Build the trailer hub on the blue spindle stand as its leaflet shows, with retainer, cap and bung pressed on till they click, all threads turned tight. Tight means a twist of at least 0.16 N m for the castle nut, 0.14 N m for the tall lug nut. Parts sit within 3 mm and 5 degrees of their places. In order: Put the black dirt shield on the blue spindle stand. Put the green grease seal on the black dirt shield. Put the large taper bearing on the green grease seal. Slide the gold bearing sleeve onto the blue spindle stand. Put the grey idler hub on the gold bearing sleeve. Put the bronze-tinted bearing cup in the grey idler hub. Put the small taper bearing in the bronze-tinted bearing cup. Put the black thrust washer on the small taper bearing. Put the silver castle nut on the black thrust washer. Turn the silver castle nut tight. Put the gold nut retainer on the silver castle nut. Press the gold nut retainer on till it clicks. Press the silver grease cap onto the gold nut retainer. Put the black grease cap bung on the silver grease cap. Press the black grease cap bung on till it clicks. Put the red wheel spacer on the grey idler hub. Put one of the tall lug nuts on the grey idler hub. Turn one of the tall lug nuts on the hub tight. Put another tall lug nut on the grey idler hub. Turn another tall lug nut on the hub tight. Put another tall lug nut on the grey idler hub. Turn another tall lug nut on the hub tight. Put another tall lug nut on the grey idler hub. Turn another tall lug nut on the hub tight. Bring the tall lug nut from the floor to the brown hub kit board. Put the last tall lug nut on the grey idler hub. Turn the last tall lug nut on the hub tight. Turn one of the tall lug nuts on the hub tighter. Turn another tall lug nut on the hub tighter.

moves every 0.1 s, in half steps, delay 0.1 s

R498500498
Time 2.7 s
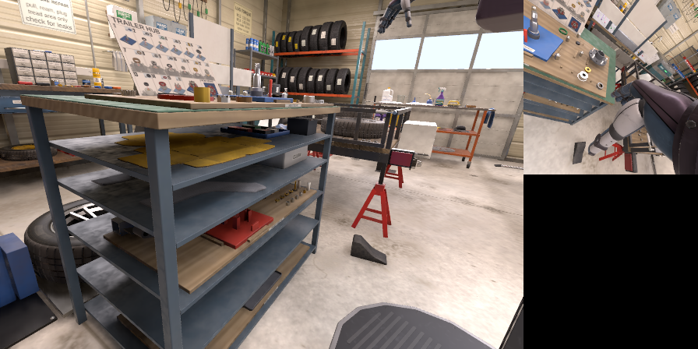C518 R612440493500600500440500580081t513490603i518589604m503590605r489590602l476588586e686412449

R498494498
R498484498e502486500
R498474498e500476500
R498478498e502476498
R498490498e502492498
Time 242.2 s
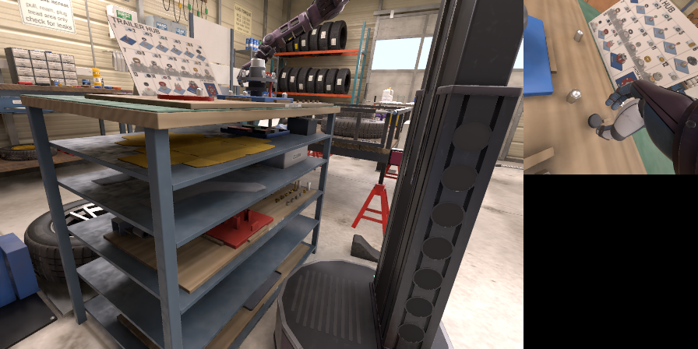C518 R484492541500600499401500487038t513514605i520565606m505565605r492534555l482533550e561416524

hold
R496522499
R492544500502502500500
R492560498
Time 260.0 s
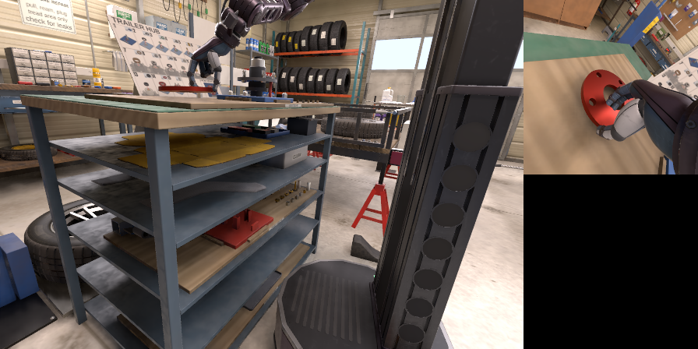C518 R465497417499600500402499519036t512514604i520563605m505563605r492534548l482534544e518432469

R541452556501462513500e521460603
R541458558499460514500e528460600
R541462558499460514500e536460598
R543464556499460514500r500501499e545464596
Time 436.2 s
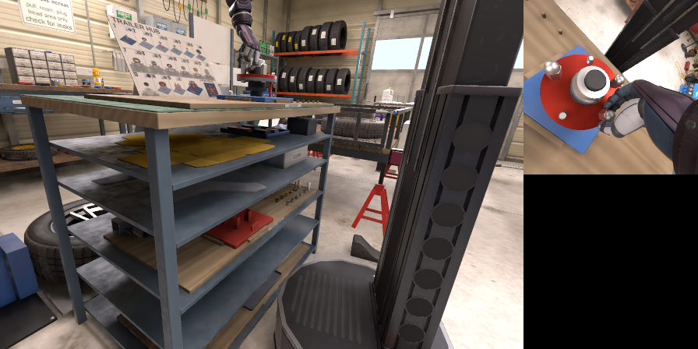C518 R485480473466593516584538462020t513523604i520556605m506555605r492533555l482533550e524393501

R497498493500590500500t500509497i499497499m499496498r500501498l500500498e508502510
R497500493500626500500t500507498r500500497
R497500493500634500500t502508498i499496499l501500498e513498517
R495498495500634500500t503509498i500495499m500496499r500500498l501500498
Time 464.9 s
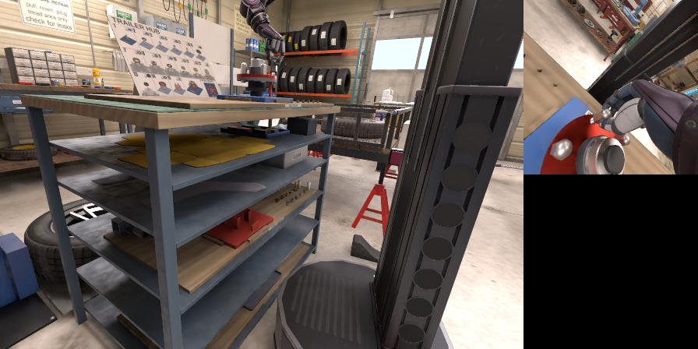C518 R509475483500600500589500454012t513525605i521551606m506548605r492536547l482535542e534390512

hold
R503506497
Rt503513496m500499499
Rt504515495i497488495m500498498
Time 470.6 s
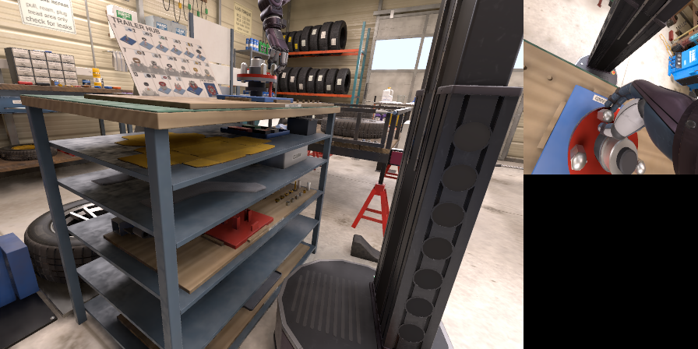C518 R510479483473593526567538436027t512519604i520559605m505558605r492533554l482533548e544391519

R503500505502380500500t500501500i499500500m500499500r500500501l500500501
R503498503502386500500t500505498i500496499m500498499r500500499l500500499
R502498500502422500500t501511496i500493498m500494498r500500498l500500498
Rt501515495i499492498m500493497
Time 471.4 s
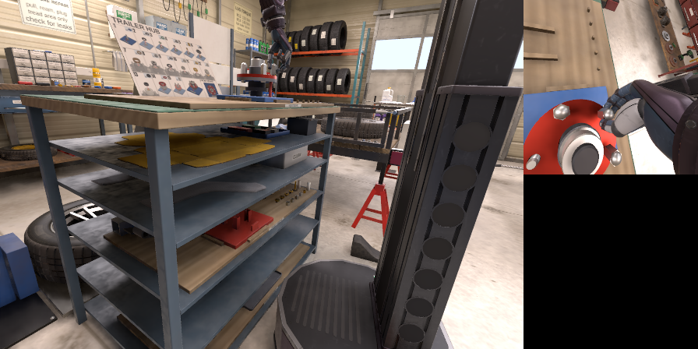C518 R510479483463593494591537515016t513526604i520555605m505553604r492534552l483533547e540388517

R500500498500524500500t501514496i499492498m500494498r500500498l500500498
R501500494500566500500r500500498e507506504
R500500492500602502500l500501498
R500500492500618502500i499494498r499501499
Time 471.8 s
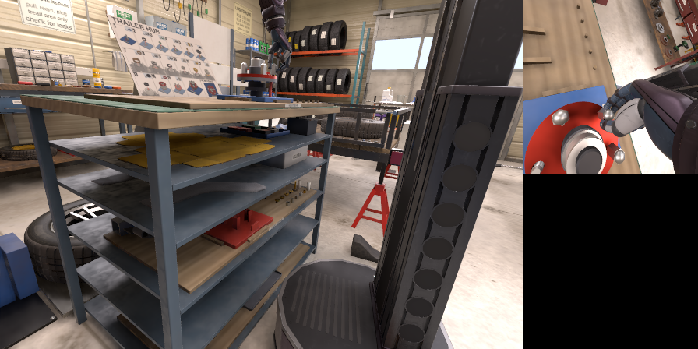C518 R510479483463593500593537499015t512526604i520554605m505553604r492534549l482534544e540389517

R498498491500620500500t502511497i499495499m500496499r499501499e526510514
R498498491500620500500m500496498l500501499e520506511
R498500491500620500500t502506498i500497499m500498499
R497500493500622502500t501500500i500500499m500500499r501499501l500499500
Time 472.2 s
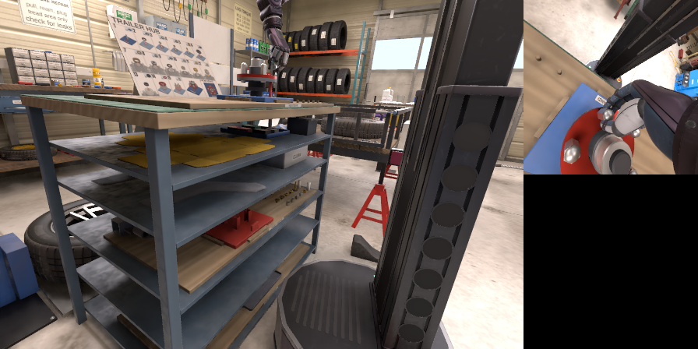C518 R510479483473593526566537435015t511525604i520554605m505552605r491534548l482535543e544391519

R499498494500572502500t500498500i500503500m500503500l500499501
R505498497500488500500t501497500i500505500m500505500
R507498497500416500500t502495500i500506501m500507501r500500501l500500501e479490491
R506500499500384500500t502495500m500506501r499500502l500500501
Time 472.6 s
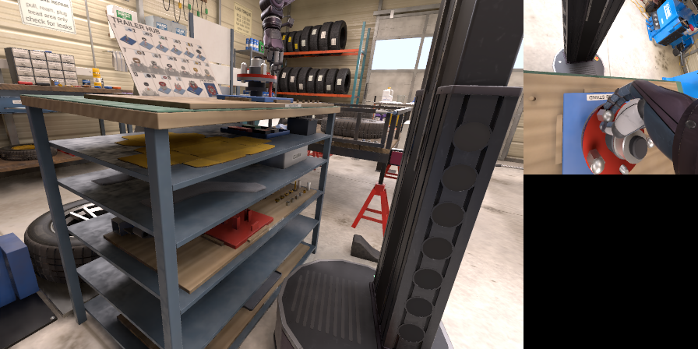C518 R510479483488593535530538412021t510522604i520556605m505555604r492533549l482534543e547392520

R504498501500380500500t502503500i499500500m500500501r499500506l501499506
R505500503502380500500t501511498i499496499m500496499l501499505
R505498505502380500500t500505500i500495500m500496500l500499504e478488489
R503500505502378500500t500498501m500497501l500500502
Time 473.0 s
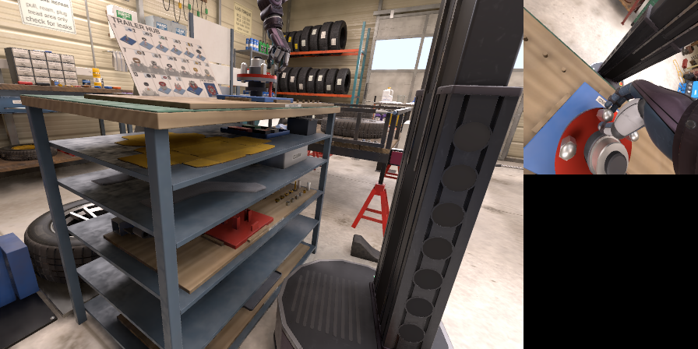C518 R510479483467593517582538457023t513522604i519558605m505557605r492533554l482533548e543390518

R502498502500426498500t500499501i500501501m500501501r500500501
R501498496500510500500t501508498i500498499m500497499r500501500l501500500
R499498494500584500500t501517495i499493498m500493497r500500498l500500498
R500500492500616500500t501518494i499491497m500492497l500500498e520510511
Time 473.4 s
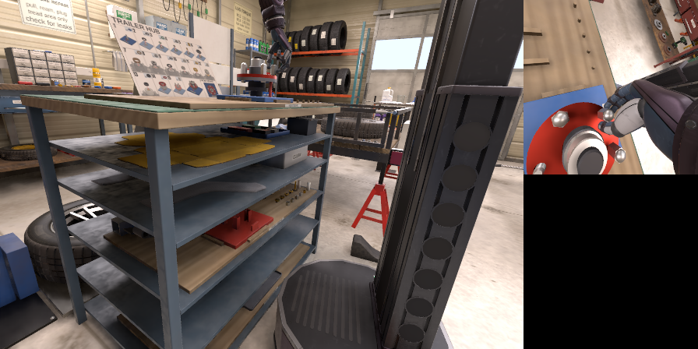C518 R510479483462593501593538499020t513523604i520556605m505555605r492534555l482533550e540389517

R500500492500622500500r500500498l501500498e520508511
R498500491500622500500t504516495i499493498r500500498l501500498e520506511
R497500493500622500500t502508498i500497499m500497499r500500499l500500499
R497500493500622502500t501500500i500501500m499500500r500500501l499500501
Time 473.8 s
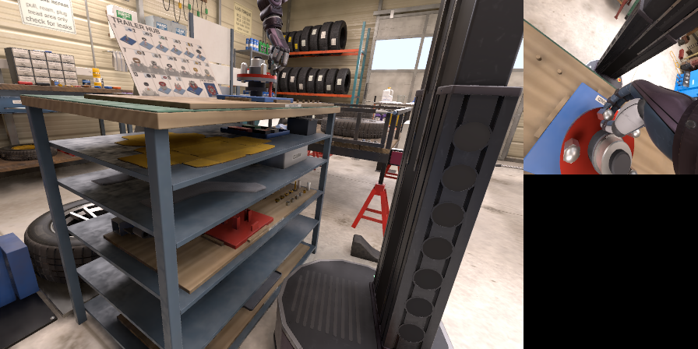C518 R509479483473593526566538435015t511526604i520554604m506553604r492534553l483533547e544391519

R499498494500576502500t500498500i500503500m500503500
R505498495500490500500t500496500i500505500m500505500l500500501
R509500498500418500500t501497500m501505500
R506500499500386500500e474488488
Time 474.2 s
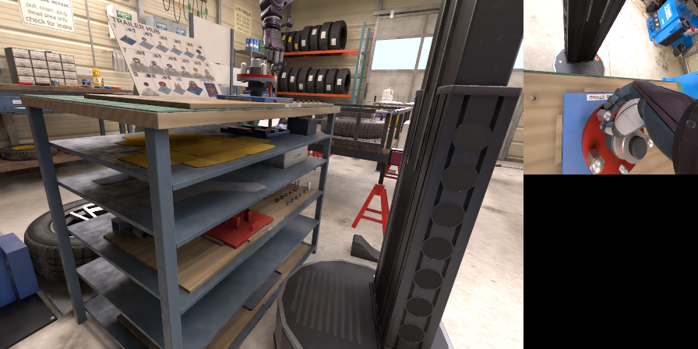C518 R510479483488593536530538413021t510522604i520556604m505555604r492534553l482533548e547392520

R503500503500382500500t502501501i500497501m500498502r500500502l501500502
R503498505500380500500t502500501i500497501
R503500505500380500500t501500500i500496500
R501498504502380500500t501505499i500499500m500498499e478486489
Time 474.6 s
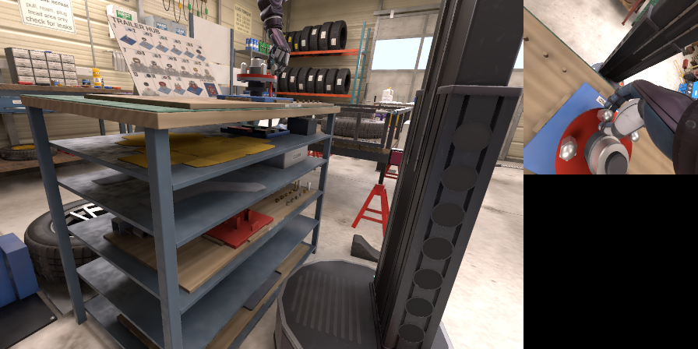C518 R510479483467593517582537457023t512521605i520557605m506556606r492534555l482533550e543390518

R502498500502426500500t501513497i499496499m500496498r500500499l500500499
R501498496502512500500t501518495i499493498m499493497r500500497l500500498
R500500492500584500500t501517495i499492498m499492497
R500500492500616500500i499491497r500500497l501500498
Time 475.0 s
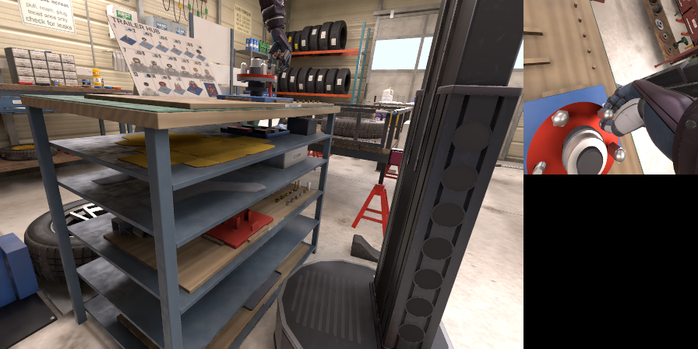C518 R510479483462593501593538499016t513526604i520555605m505553605r492534554l482533549e540389517

R500500492500620500500l501500498e520508511
R498498491500622500500t502514496i498493498m500495498r500500498
R498498491500622502500t501507498i499497499m500498499r500500499
R497498493500622502500t501500500i500501500m501500500r500500501l500500501
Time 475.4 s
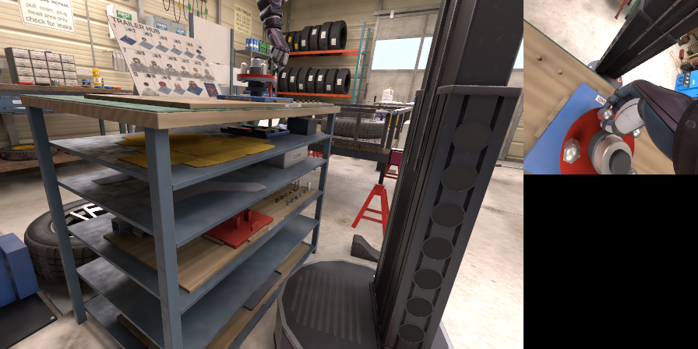C518 R509479483473593527566538436014t511526604i520553605m505552604r492533551l483533547e544391519

R499498496500572502500t501498500i501503500m500502500
R503500497500490500500t501497500i500505500m500504500
R507500497500418500500t502495500i500506500m500508500r500500501l500500501e481492492
R506500499500386500500t502494500r500500502l500500501
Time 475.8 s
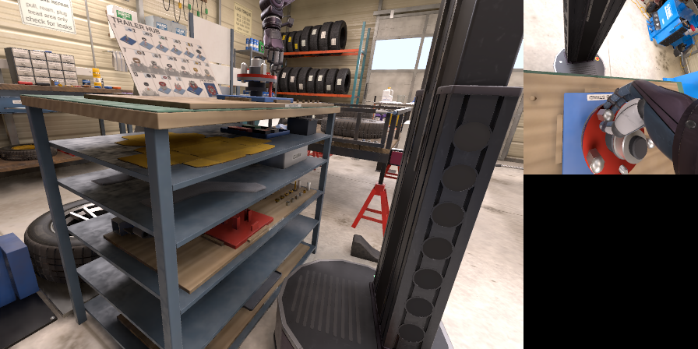C518 R510479483488593536531538413020t511523604i520557605m505554604r492533552l482533547e547392520

R505498503500380500500t501501500i500497501m501498501r500500503l500500502
R505498505500378500500t500501500i500497501m500497501l500500502e476486489
R503498505500380500500t500501500i500496500m500496500
R501500504500380500500t500503500
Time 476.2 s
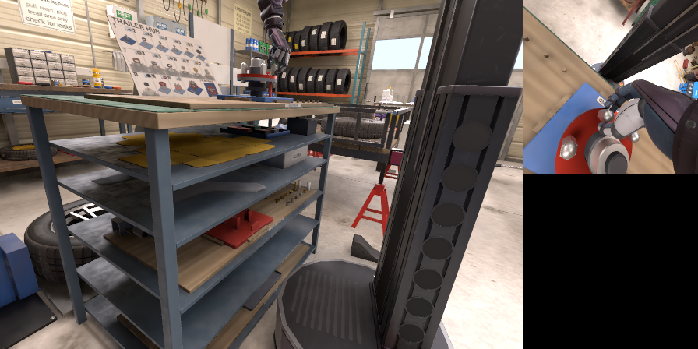C518 R510479483466593517582538457024t513520604i520558606m505557605r492533555l482533549e543390518

R500500502502404500500t501509499i499496499m500497499r500501499l500500499
R500498500502446500500t500501500i499499500m500499500r500501500l501500500
R500498498t500506498i499496499m500497499r500500499l500500499
Rt501511496i499492498m500493497r500500497l500500498
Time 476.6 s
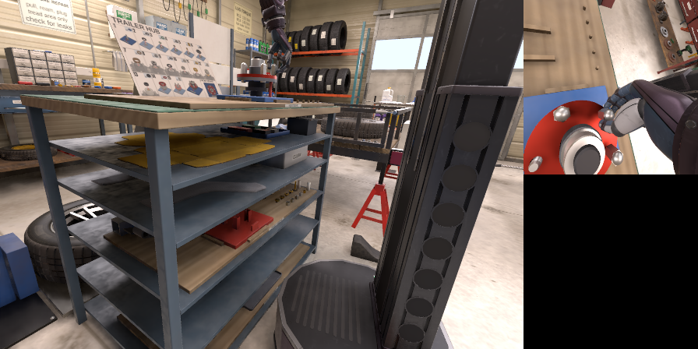C518 R510479483462593495592538514018t513524604i520556605m505555605r492534555l482533549e540388517

R500500498500500500500t501515495i499491497m500492497l500500498
Ri499492498l501500498
Ri499491498m500492498r500500498l501501498
R500498498500508500500r500500498
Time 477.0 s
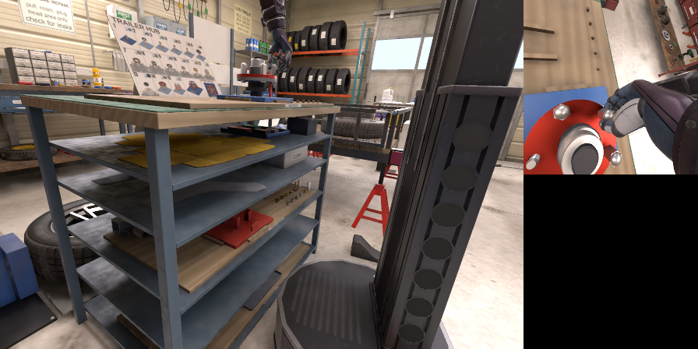C518 R510479483463593494591538515016t513525603i520554605m505553604r492534552l483533547e540388517

R499500496500544500500r500500498l500500498
R499500494500586500500e513508507
R498500491500612502500t502512496i499493498m500494497r500500498l500500498
R498500491500620500500t502511497i499494498m500495498
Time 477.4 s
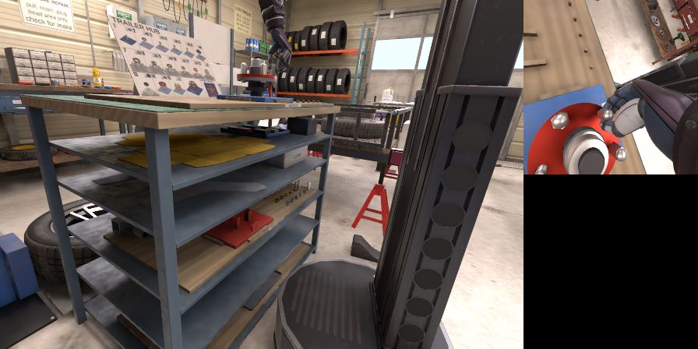C518 R510479483463593504592537491015t512525604i520554605m505553605r492534550l482533545e541389517

R498500491500620500500t503510497i499495498m500496498r500501498e524506513
R497498493500620500500t502507499i499496499m500497499
R497498493502620502500t501503500i500499500m500499500r500500501
R497498495500606502500t500499500i500501500m500502500
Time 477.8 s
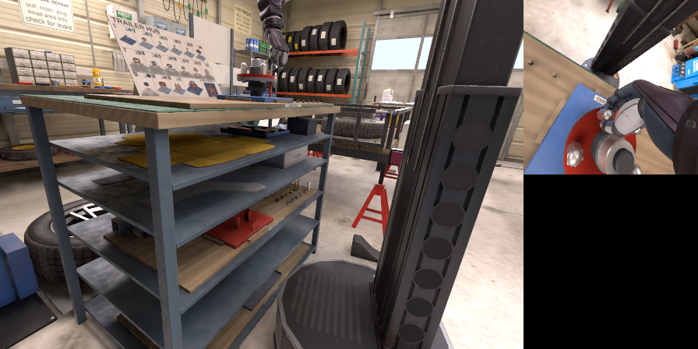C518 R510479483476593529560537429015t512525604i520553605m505552605r492535548l482534544e544391519

R501500496500532500500t500497499i500503500m500504500
R507500497500450500500t501496499i500505500m500506500e491496496
R507500497500396500500t502494500i500507500m500507500r500500502l500500501
R506498501500380500500t502498501i500497500m500498501r499500506l500499506
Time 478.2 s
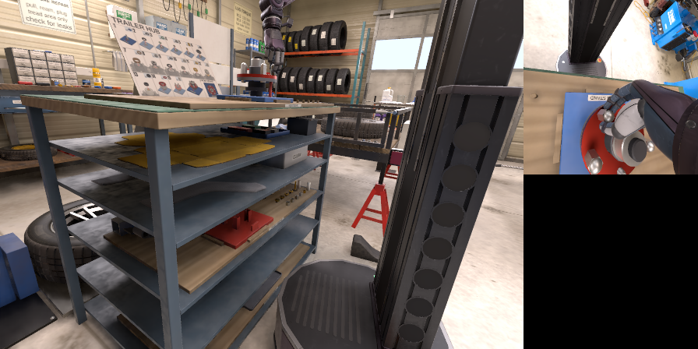C518 R510479483485593535537538415022t511521603i520557605m505556605r492534549l482534544e547392520

R505498503500380500500t501505500i499496500m500497500e476488489
R505498505502380500500t500505500i500496500m500497500
R503500505502378500500t500504500i500498500m500498500
R502500502500394498500
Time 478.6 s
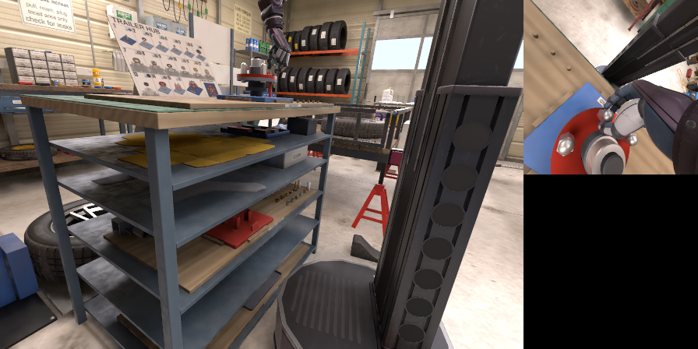C518 R510479483465593514586538465021t513522604i520556605m505555605r491534555l482533549e542390518

R500500498500466498500t500508498i499495499m500496499r500500499l500500499
R499498494500550500500t501514496i499492498m500493497r500500497l501500498e505502503
R500500492500606502500t501514495i499492497
R498500491500620500500t502512497i499492498m500493498l501500498
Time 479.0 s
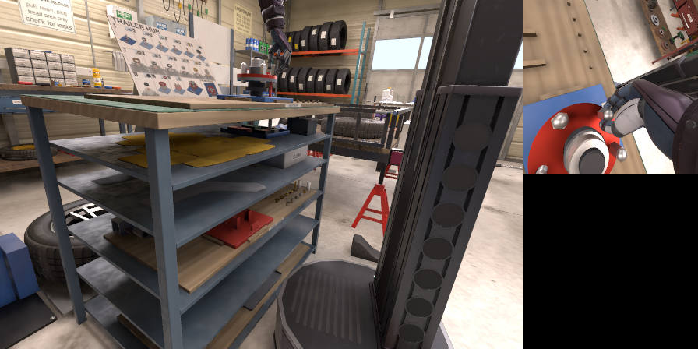C518 R510479483463593504592537491016t512525604i520554605m505553605r491534554l482533549e541389517

R497498493500622500500t503514496i498491498r500500498l500500498
R497498493500620500500t502512497i499494498m500495498e524504513
R497498495500620502500t501504499i500498499m500499499r500501500l500500501
R497498495500606500500t500499500i500502500m500502500r500500501
